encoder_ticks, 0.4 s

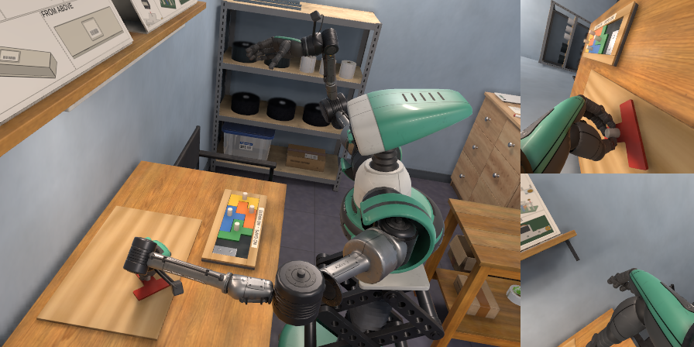R joints 100 72 -24 119 -107 93 -79, 457 -292 1324, 67 56 -49, 69 -72 11, 96, tips 15 -12 123, 21 106 124, 4 106 125, -13 107 122, -28 104 102. L joints 99 48 -90 61 132 -72 -114, 643 256 894, 42 -15 -90, 33 94 0, 8, tips 14 -34 125, 24 -60 126, 6 -55 125, -10 -40 64, -21 -39 58. Torso joints 185. Base. Camera 370 979 1684, 3 -85 -52, -99 -10 12
3187,2867,1776,3398,834,3108,1144,96,15,-12,123,21,106,124,4,106,125,-13,107,122,-28,104,102,3179,2600,1020,2741,3551,1226,755,8,14,-34,125,24,-60,126,6,-55,125,-10,-40,64,-21,-39,58,185,0,0,2048

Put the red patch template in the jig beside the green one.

3187,2867,1777,3399,834,3108,1144,96,15,-12,123,21,106,124,4,106,125,-13,107,122,-28,104,102,3193,2604,1027,2750,3545,1214,772,0,15,-42,122,23,-55,124,6,-52,124,-10,-40,60,-20,-40,55,185,0,0,2048
